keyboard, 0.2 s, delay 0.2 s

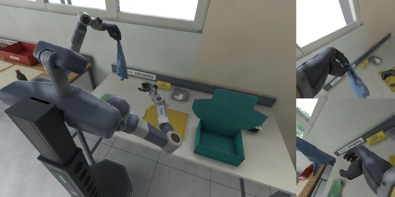R -26 702 931, -88 17 45, 46 0 89, 40, tips 15 19 124, 21 74 125, 4 74 125, -13 75 122, -27 76 109. L -190 390 1052, 46 89 3, -60 33 -73, 0, tips 15 -41 123, 21 -55 124, 4 -55 125, -12 -51 122, -27 -54 110. Base. Camera 923, 2 66 75, 100 -4 0

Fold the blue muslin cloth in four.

L> r22 w1
